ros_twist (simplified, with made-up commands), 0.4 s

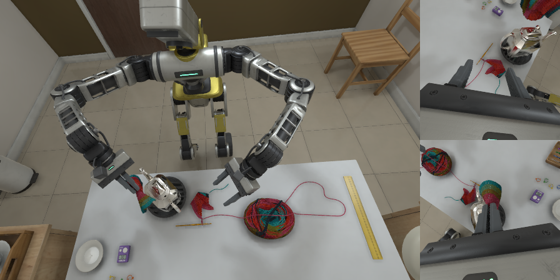R 574 -177 1021, 42 39 -82, 68 -74 0, 3. L 590 103 967, 28 -66 -69, -92 -40 1, 66. Camera 772 107 1623, -51 -5 -86, 4 100 -8

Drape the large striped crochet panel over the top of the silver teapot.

right_twist: {linear: {x: -0.104, y: 0.112, z: -0.003}, angular: {x: 0.00, y: 0.00, z: 0.02}}
right_gripper: {position: 0.000}
left_twist: {linear: {x: 0.000, y: 0.000, z: 0.000}, angular: {x: 0.00, y: 0.00, z: 0.00}}
left_gripper: {position: 0.066}
